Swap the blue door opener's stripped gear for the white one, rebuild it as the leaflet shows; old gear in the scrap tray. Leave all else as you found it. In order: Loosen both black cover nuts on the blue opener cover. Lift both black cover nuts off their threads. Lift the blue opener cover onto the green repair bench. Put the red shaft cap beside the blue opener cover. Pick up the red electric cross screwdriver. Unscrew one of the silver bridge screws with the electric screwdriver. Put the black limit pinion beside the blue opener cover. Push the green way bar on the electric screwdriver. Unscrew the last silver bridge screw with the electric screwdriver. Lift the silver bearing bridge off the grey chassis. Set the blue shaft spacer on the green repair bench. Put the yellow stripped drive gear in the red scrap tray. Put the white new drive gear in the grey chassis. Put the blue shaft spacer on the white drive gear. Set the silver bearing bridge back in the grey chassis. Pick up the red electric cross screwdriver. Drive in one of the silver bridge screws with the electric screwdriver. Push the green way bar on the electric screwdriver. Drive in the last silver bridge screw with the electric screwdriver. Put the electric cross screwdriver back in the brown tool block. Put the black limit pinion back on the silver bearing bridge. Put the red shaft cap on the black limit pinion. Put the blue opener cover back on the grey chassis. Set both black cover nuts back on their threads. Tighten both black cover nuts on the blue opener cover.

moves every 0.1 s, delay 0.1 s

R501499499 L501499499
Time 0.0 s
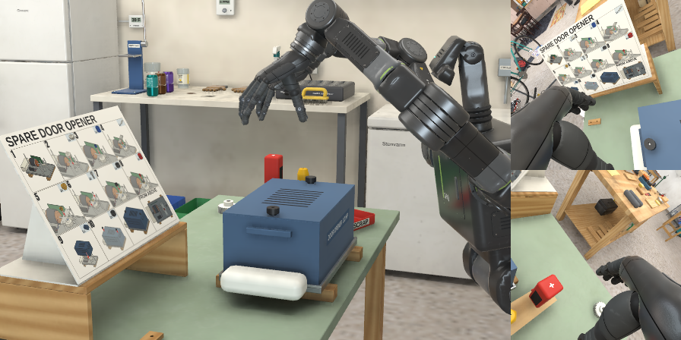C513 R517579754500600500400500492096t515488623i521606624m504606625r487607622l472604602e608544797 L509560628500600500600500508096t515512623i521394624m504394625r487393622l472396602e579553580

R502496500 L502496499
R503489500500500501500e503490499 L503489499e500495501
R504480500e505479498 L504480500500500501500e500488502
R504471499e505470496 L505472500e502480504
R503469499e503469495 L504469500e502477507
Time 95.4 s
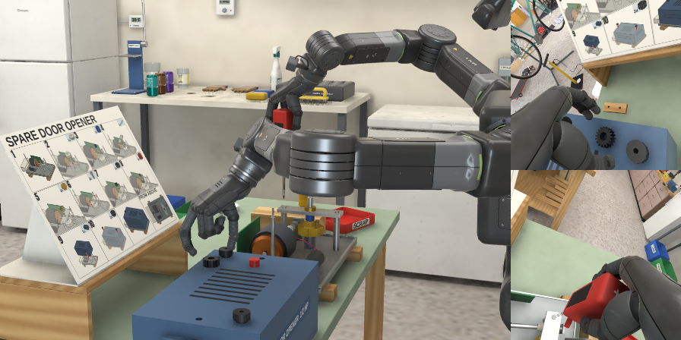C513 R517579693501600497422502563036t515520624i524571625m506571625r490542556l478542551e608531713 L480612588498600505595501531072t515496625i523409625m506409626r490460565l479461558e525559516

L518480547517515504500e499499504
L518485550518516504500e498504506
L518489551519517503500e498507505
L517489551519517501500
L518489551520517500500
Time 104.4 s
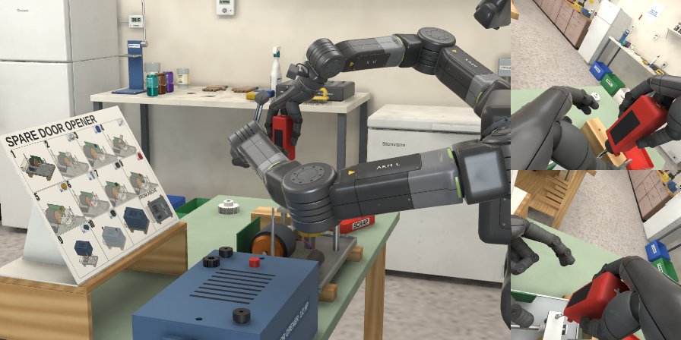C513 R516583693500600497422502563036t515521624i524571625m506571625r490542556l478542551e607533714 L506588678559538572577500437084t515503625i524404625m506404626r490460566l478461559e524584556

hold
hold
hold
hold
hold
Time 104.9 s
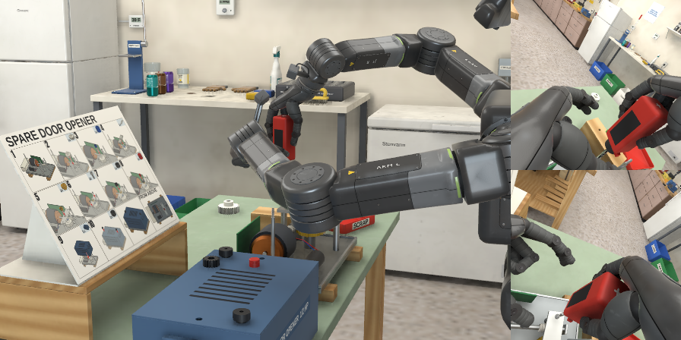C513 R516583693500600497422502563036t515521624i524571625m506571625r490542556l478542551e607533714 L506588678559538572577500437084t515503625i524404625m506404626r490460566l478461559e524584556

R501506499
hold
hold
hold
hold
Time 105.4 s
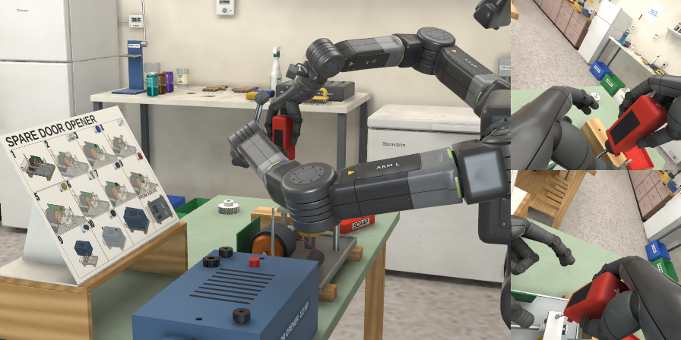C513 R516583693500600497422502563036t515521624i524571625m506571625r490542556l478542551e607533714 L506588678559538572577500437084t515503625i524404625m506404626r490460566l478461559e524584556

hold
hold
hold
hold
hold
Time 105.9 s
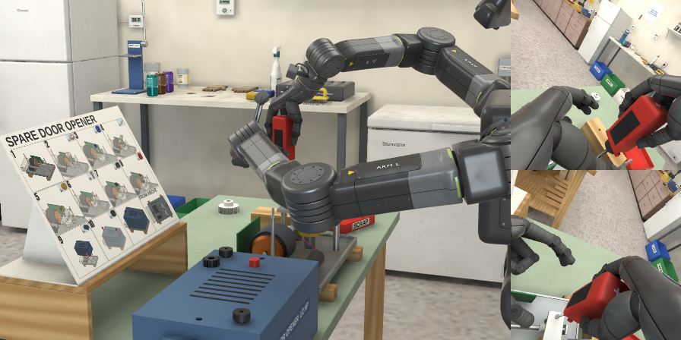C513 R516583693500600497422502563036t515521624i524571625m506571625r490542556l478542551e607533714 L506588678559538572577500437084t515503625i524404625m506404626r490460566l478461559e524584556

hold
hold
hold
hold
hold
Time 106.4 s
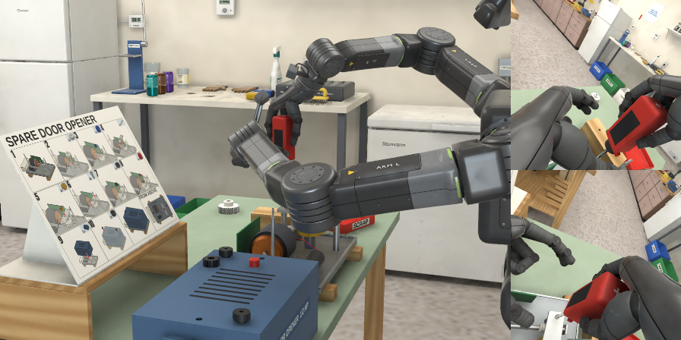C513 R516583693500600497422502563036t515521624i524571625m506571625r490542556l478542551e607533714 L506588678559538572577500437084t515503625i524404625m506404626r490460566l478461559e524584556

hold
R502501499
R502495499
R503487499e503492497
R506478497
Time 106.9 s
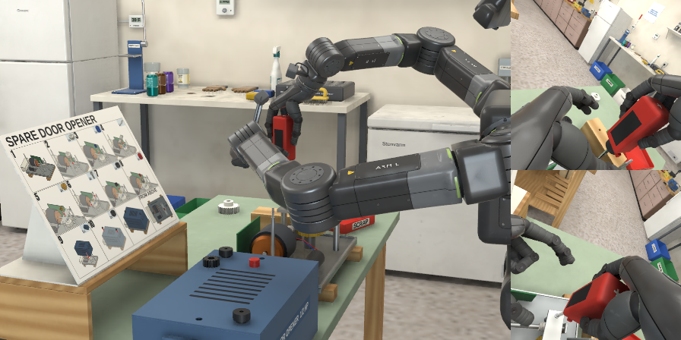C513 R517582693501600497422503563036t515521624i524571625m506571625r490542556l478542551e608532714 L505588679559538572577500437084t515503625i524404625m506404626r490460566l478461559e524584556

R518470492
R531469487
R543475483
R549486482
R550501481
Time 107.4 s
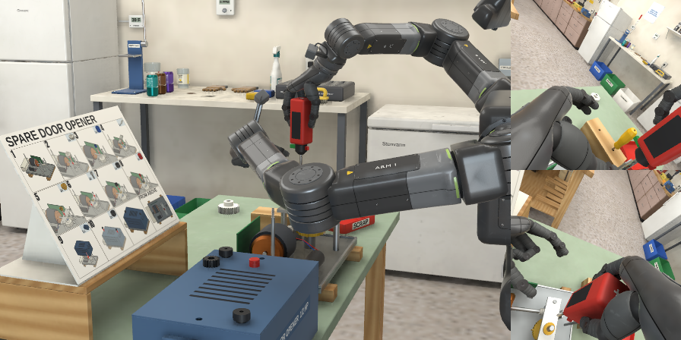C513 R532571688500600497422502563036t515521624i524571625m506571625r490542556l478542551e618528716 L506588678559538572577500437084t515503625i524404625m506404626r490460566l478461559e524584556

R547514483e527506510
R537520485e520507508
R527518489e513506505
R514511493
R506503497
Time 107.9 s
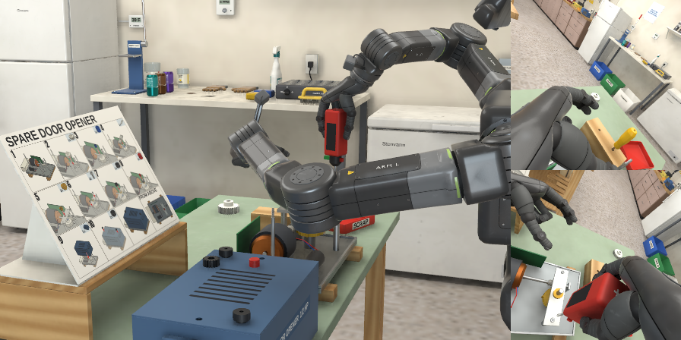C513 R548579682500600497422502563036t515520624i524571625m506571625r490542556l478542551e627531720 L506588679559538572577500437084t515503625i524404625m506404626r490460566l478461559e524584556

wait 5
R500498498
hold
hold
hold
R501505498
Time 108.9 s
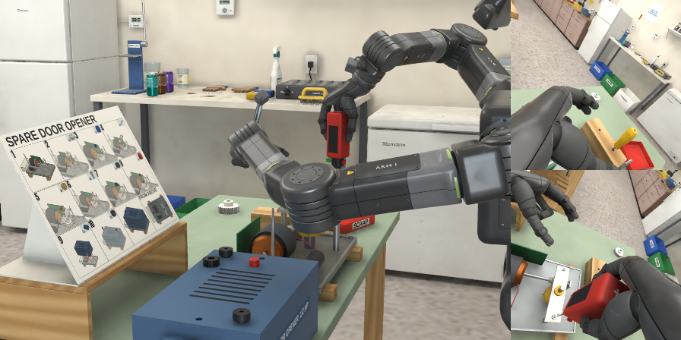C513 R548579682501600497422502563036t515521624i524571625m506571625r490542556l478542551e627531720 L506588679559538572577500437084t515503625i524404625m506404626r490460566l478461559e524584556

R501512498
R501514498
R501510498
R501506498
R501505498
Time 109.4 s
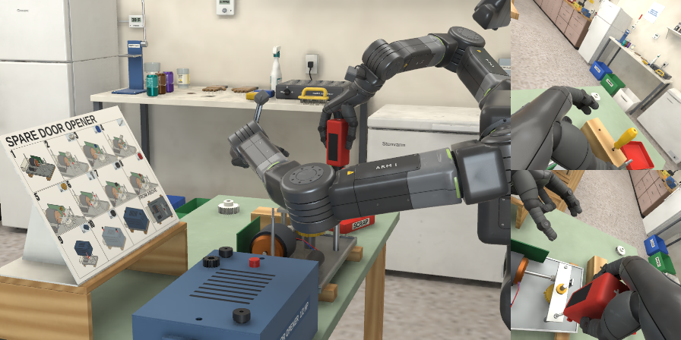C513 R548584682501600497422502563036t515521624i524571625m506571625r490542556l478542551e627533720 L506588679559538572577500437084t515503625i524404625m506404626r490460566l478461559e524584556

hold
hold
Rt502535488m499484495r499501500
hold
R501504499
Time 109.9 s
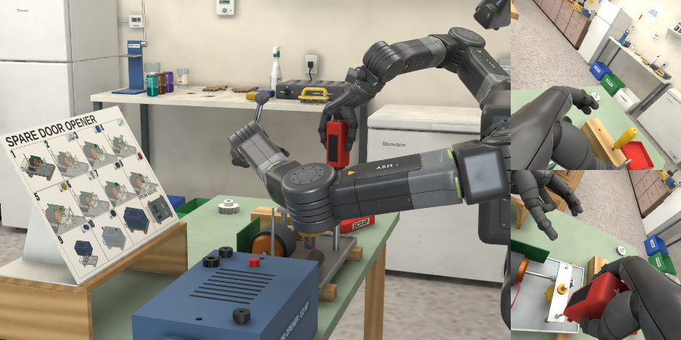C513 R548585682500600497422502563036t515521624i524571625m506571625r490542556l478542551e627533720 L506588679559538572577500437084t515503625i524404625m506404626r490460566l478461559e524584556

hold
hold
hold
hold
hold
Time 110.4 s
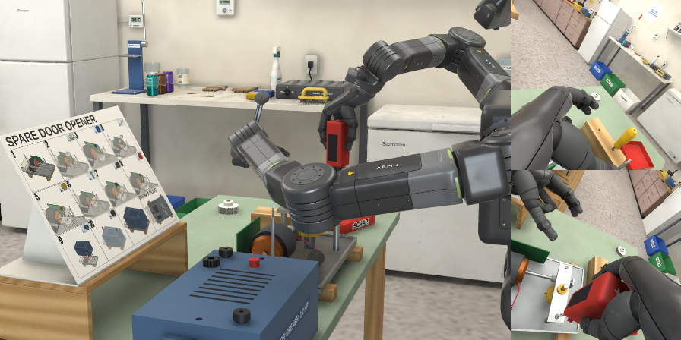C513 R548584682500600497422502563036t515521624i524571625m506571625r489543556l478542551e627533720 L506588678559538572577500437084t515503625i524404625m506404626r490460566l478461559e524584556

hold
hold
hold
hold
hold
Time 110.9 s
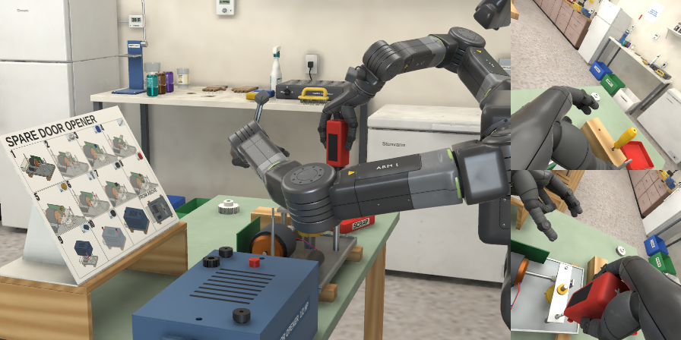C513 R548584682500600497422502563036t515521624i524571625m506571625r489543556l478542551e627533720 L506588678559538572577500437084t515503625i524404625m506404626r490460566l478461559e524584556

hold
hold
hold
hold
hold
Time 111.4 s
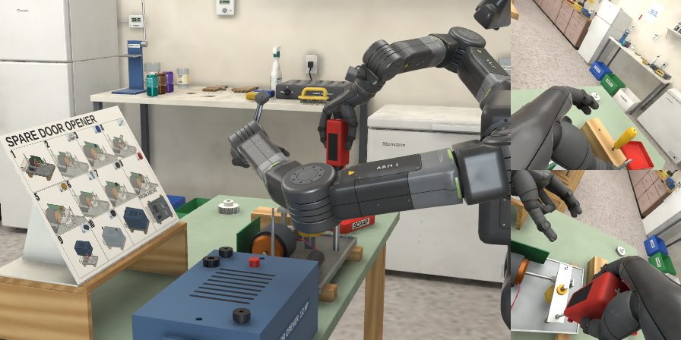C513 R548584682500600497422502563036t515521624i524571625m506571625r489543556l478542551e627533720 L506588678559538572577500437084t515503625i524404625m506404626r490460566l478461559e524584556

hold
hold
hold
hold
hold
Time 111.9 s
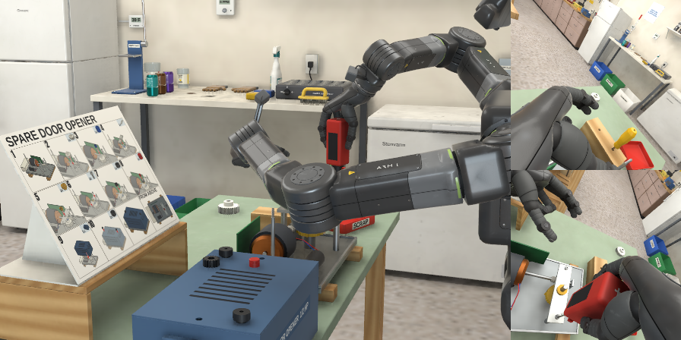C513 R547584682500600497422501563036t515521624i524571625m506571625r489543556l478542551e627533720 L506588678559538572577500437084t515503625i524404625m506404626r490460566l478461559e524584556

R501507499
hold
Rt504534488m500482493
hold
R502507499
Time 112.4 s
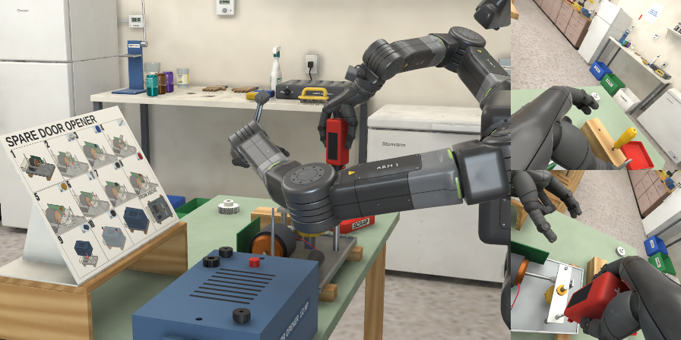C513 R547583682500600497422502563036t515520624i524571625m506571625r489543556l478542551e627533720 L506588678559538572577500437084t515503625i524404625m506404626r490460566l478461559e524584556

hold
hold
hold
hold
hold
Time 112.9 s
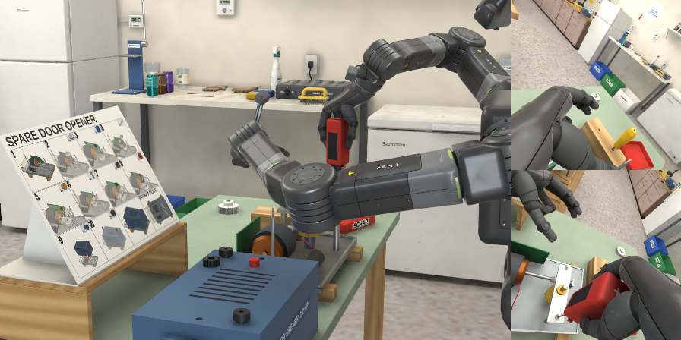C513 R547584682500600497422502563036t515520624i524571625m506571625r489543556l478542551e627533720 L506588678559538572577500437084t515503625i524404625m506404626r490460566l478461559e524584556

R502506499
hold
hold
R501506499
hold
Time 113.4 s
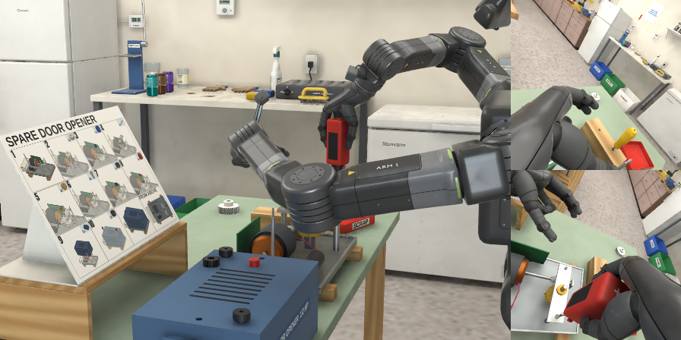C513 R548584682500600497422502563036t515520624i524571625m506571625r489543556l478542551e627533720 L506588678559538572577500437084t515503625i524404625m506404626r490460566l478461559e524584556

R501505499
hold
hold
hold
hold
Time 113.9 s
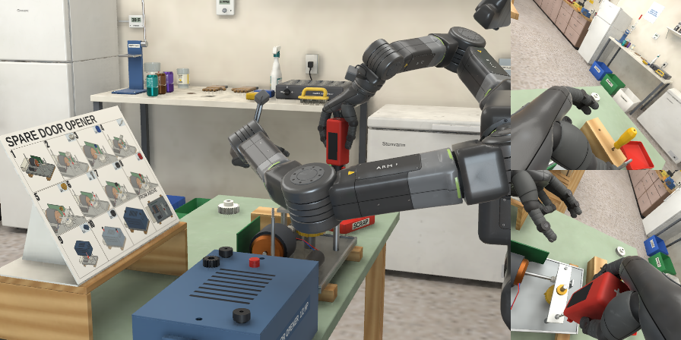C513 R547583682500600497422502563036t515520624i524571625m506571625r489543556l478542551e627533720 L506588678559538572577500437084t515503625i524404625m506404626r490460566l478461559e524584556

hold
hold
hold
Rt502535489i498483496m499484495
hold
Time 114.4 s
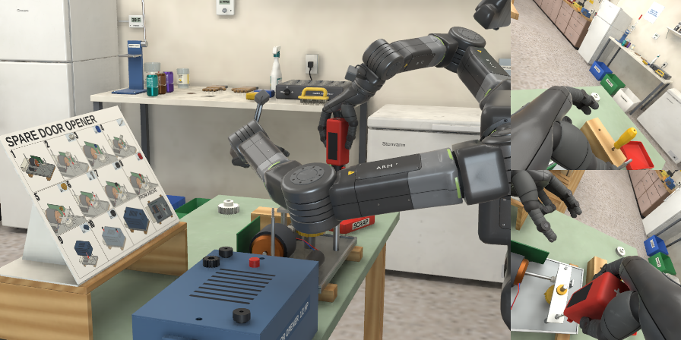C513 R547583682500600497422502563036t515520624i524571625m506571625r489543556l478542551e627533720 L506588678559538572577500437084t515503625i524404625m506404626r490460566l478461559e524584556

hold
hold
hold
hold
R502500498
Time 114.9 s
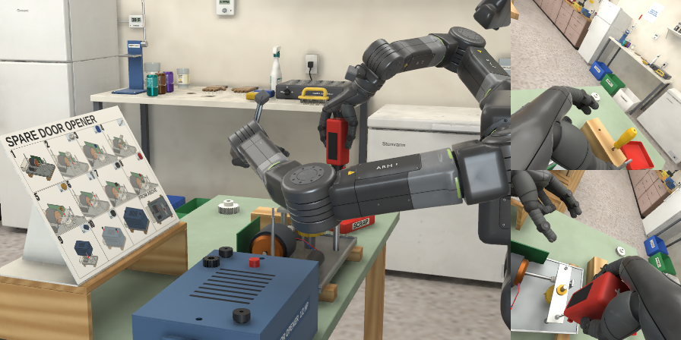C513 R547583682500600497422502563036t515520624i523571625m505571625r489543556l478542551e627533720 L506588678559538572577500437084t515503625i524404625m506404626r490460566l478461559e524584556

R502494499
R500486501500502499500
R497477504500504500500m500482493 L502499499499501501500t500498500i500504500m500502500
R491469513501510500500 L507502501495508506500t500492500i500509500m500508500
R485467524501516500500e493484491 L512506504489516511500t500489500i500513500m500512500
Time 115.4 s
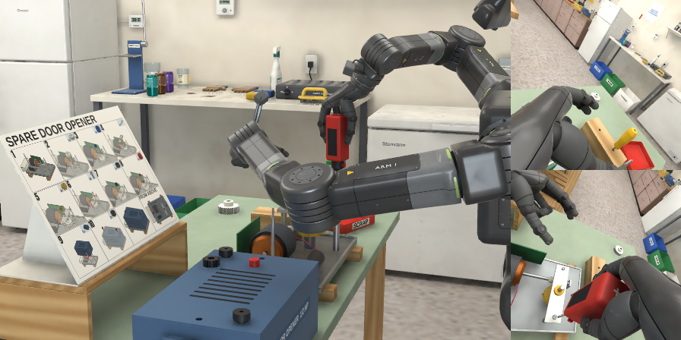C513 R547578683501600497424503565036t515521624i523572625m506572626r489543556l478542551e626530719 L506588679559539571577500436081t515502625i524407625m506405626r490460566l478461559e524583557

R479467536500522500500e488483489 L516509507486522515500t500489500i500506500m500512500
R475470542500525500500 L517509507486523517500t500496500i500506500m500505500
R473476545500527500500 L518510507488523519500t500497500i500503500m500504500
R473485544501528500500 L519510506489523520500t500497500e511476535
R473501543501528501500 L520511506490523521500e513471534
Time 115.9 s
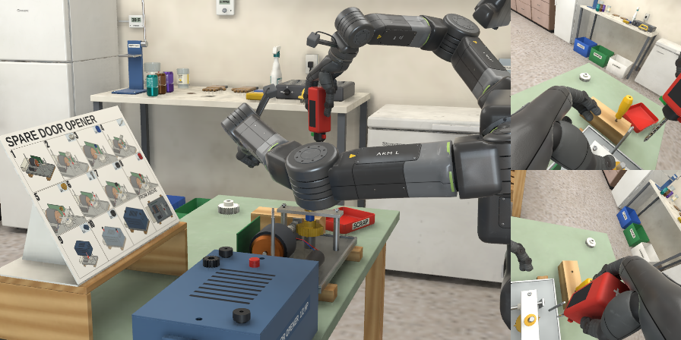C513 R535565702500600496455504589036t515521624i523572625m506571625r489543556l478542551e617524713 L513594681564568537549501413058t515491625i524418625m506418626r490460566l478461559e528574574

R474517542501527501500 L520510506492523522500t500493500i500504500m500504499e514469532
R475528541501526500500 L520510506494523522500t500499500i501500500m501500500e516474530
R476534540501525500500 L520511505495523523500i500499500m500499500
R476535538501524500500 L521511505497523523500i500498500
R478537536501523501500 L521512504499523523500m500499500
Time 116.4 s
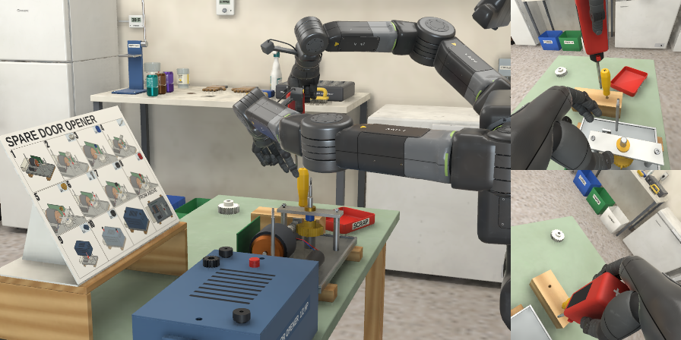C513 R522576723499600497497503600036t515521624i523572625m506571625r489543556l478542551e601529709 L522601684542590505512500401053t515487625i524419625m506419625r490460566l478461559e535564587

R480538533502521501500 L521512503501523522500
R482540531502519501500 L521512503502523522500
R485536524501515500500 L520511502504522521500
R490529516501511500500 L519510502505519519500e499499499
R495516508501506501500 L513506500504513512500
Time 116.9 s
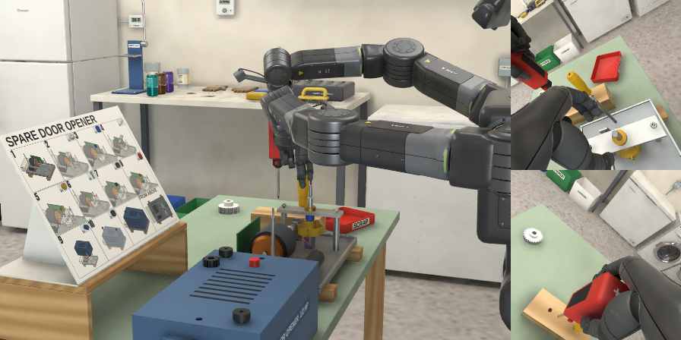C513 R514593737498600498527503596036t515521624i523572625m506571625r489543556l478542551e587540703 L529607686511599497478500403054t515488625i524419625m506419625r490460566l478461559e536564589

R499505502
hold
R501498498500500500500
hold
hold
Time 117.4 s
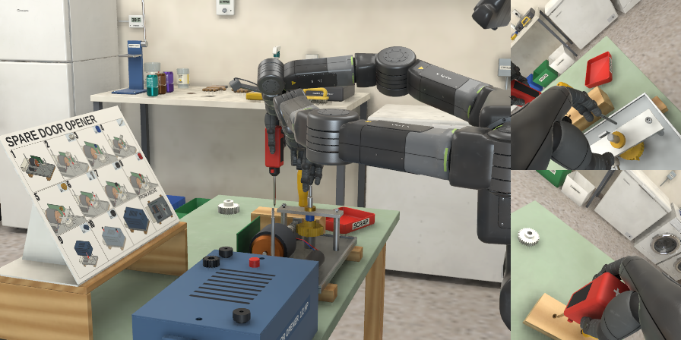C513 R512597740497600498532502595036t515521624i523572625m506571625r489543556l478542551e584544702 L532609686500600500466500406054t515488625i524419625m506419625r490460566l478461559e536563588

hold
R501502498 L502513498
R500506498501500501500 L502526497
R500508499 L502535497
R500505499501500501500 L500531498
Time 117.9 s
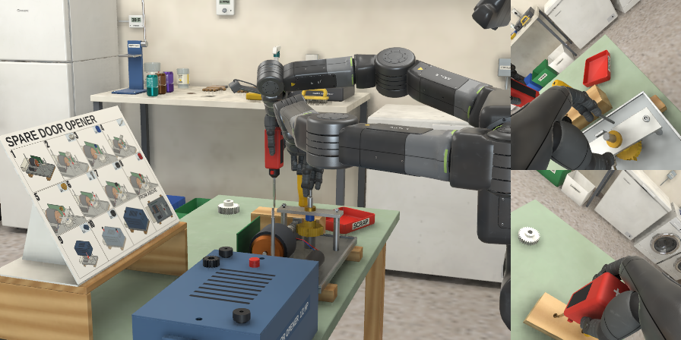C513 R512600739497600499532502595036t515521624i523572625m506571625r489543556l478542551e584545702 L532616686500600500467500406054t515488625i524419625m506419625r490460566l478461559e535568588

R501504499 L501525498
R502503498 L501517498t500497500i500503500m500503500
R502501498 L501508498t500492500i500508500m500509500
Lt500488500i500512500m500512500
Lt500489500i500512500m500512500
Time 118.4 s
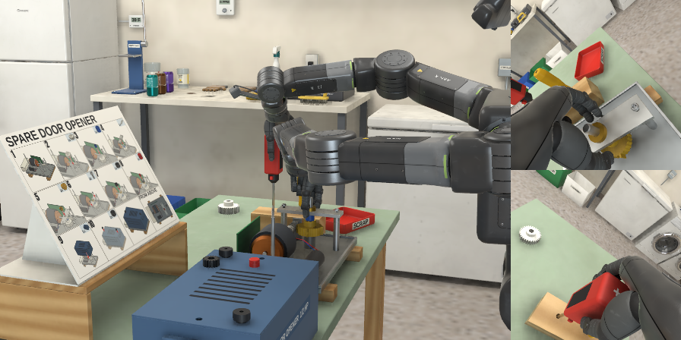C513 R512602740496600499532502595036t515521624i523572625m506571625r489543556l478542551e584546703 L532625686500600500467500406044t515483625i524424625m506424625r490460566l478461559e536573588

Lt500496500i500504500m500501500
L501499498t501488497i499504499m500504498r500500499l500500499
Lt502474492i498509497m499510495r500500497l501500497
Lt503466487i498515495m499516493
Lt503468489m499516494r500500497
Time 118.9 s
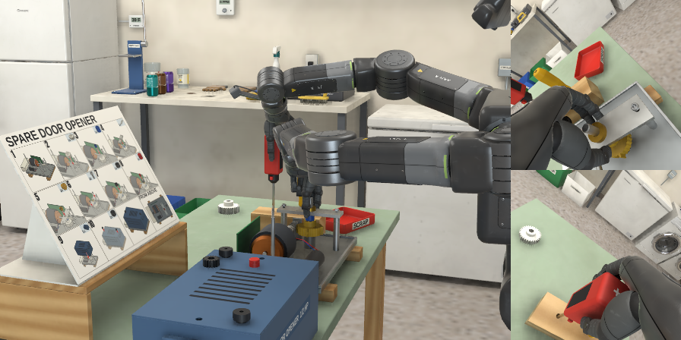C513 R512602740496600499532502595036t515521624i523572625m506571625r489543556l478542551e584546703 L532625686500600500467500406035t515477624i523428625m506428625r490460564l479461557e536573588

Lt503467488i498519495m500519493r500500497l501499498
Rt504534489i499482495 Ll500500498
L501496499r500500497l500500498
L501494498t503466488m499518494l500500498e501494502
L501493498r500499497l500499498
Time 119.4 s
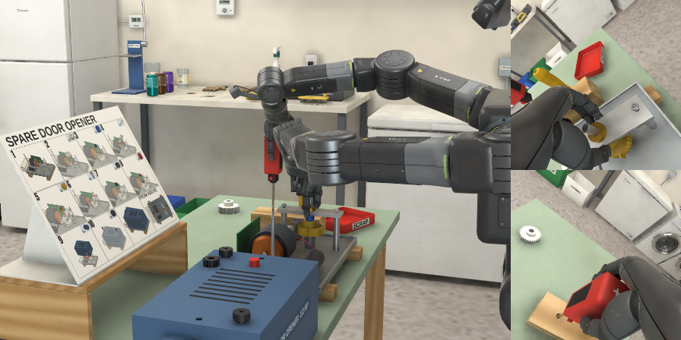C513 R511602740496600499532502595036t515521624i524571625m506571625r489543556l478542551e584546703 L532625686500600500467500406034t515478624i523429625m507429625r490460560l479460554e536572588

L501493498
L501493498
L501492499i499518495r500499498l500499499
L501494498
hold
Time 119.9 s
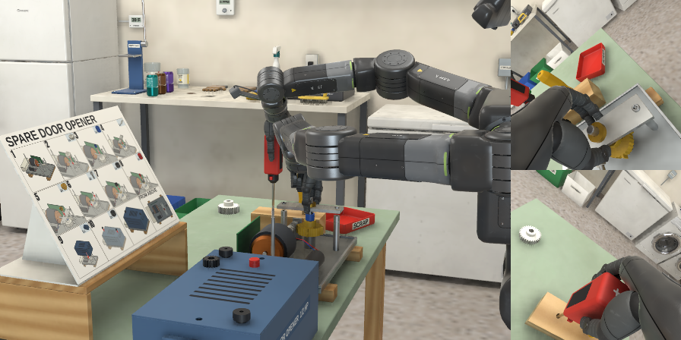C513 R512602740496600499532502595036t515521624i524571625m506571625r489543556l478542551e584546703 L532623686500600500467500406034t515478624i524429625m507429625r490459557l478459552e536571588

L501498498r500499499l500499499
hold
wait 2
R501510499 L501491498
R501522499 L501485498
R501530498 L501480499
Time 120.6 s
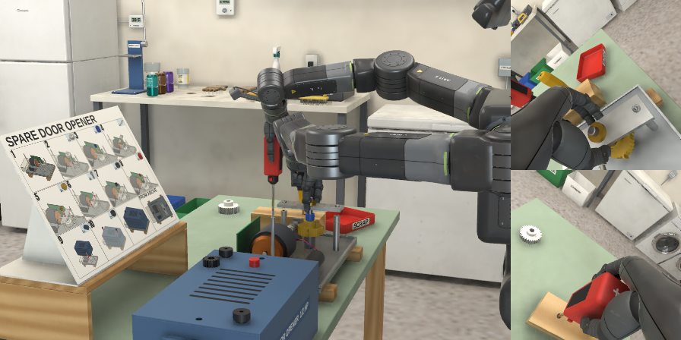C513 R511607740496600499532502595036t515521624i524571625m506571625r489543556l478542551e584548703 L532620686500600500467500406034t515478624i524429625m507429625r490457556l478458551e535569588

R501527498 L501480499
R501521498 L501478498
R502515498t503527493i498486497m499487496 L501476498
Rt501509499i499495499m500495499 L501468497
R501501498t500499500i500501500m500501500 L500460495
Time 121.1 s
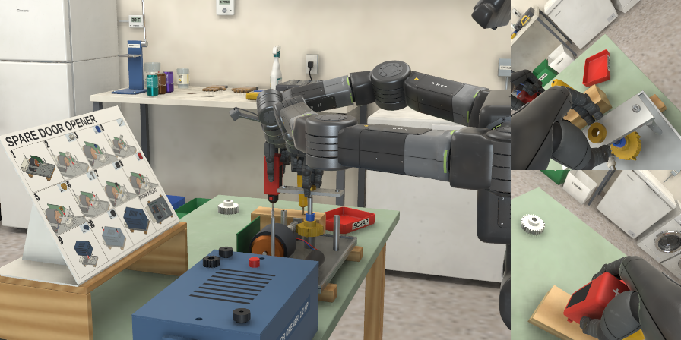C513 R511617740496600499532502595037t515520624i524572626m506571625r489543556l478542551e583553703 L532610686500600500467500406034t515478624i524429625m507429625r490457556l478458551e535564588

Rt500499500 L493459483e494476489
Rt500499500i500502500m500502500 L484465469t505465487
Rt500499500i500502500m500502500 L476475456
R501499498t500495500i500506500m500506500r500499501l500499501 L473483451
Rt500491500i500510500m500510500r500498504 L472488449
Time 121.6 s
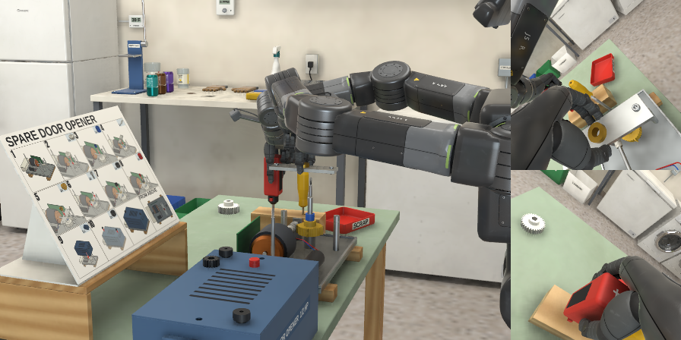C513 R511617739496600499532502595044t515516625i524575626m506575626r489543556l478541551e583553703 L524595672500600500467500406034t516478624i524429625m507429625r490457556l478458551e528557574

R502496500t500493500i500508500r500499503l501498505 L473489449e484498457
R502484499r500499507l501499504 L475490451e488495458
R502469499 L476490454e491497463
R501453499r500499505l500500502 L480490461
R502448496500498500500t500504500i500497500m500497500r500500503l501499504 L485493469
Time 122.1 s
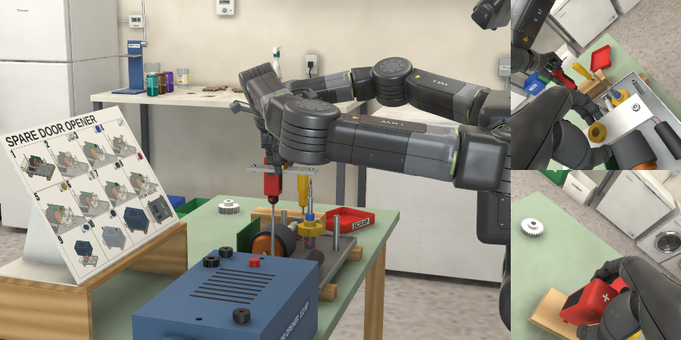C513 R512610740496600499532502595059t515510625i524583626m506584626r490540564l478540556e584550704 L513591651500600501467500406034t516478624i524429625m507429625r490457556l478458551e523555557

R505455483500489500500t500510500i500492500m500491500e515471504 L491496482
R511467469500478499500t500512500i500488500m500488500e530468513 L497497492
R517484457501468499500t500503500i499498500m500498500
R521495449501463499500t501513498i499493499m500494498r500500498l500501499
R521504444500460499500t500501500i500497500m500497500r501500500l500501500
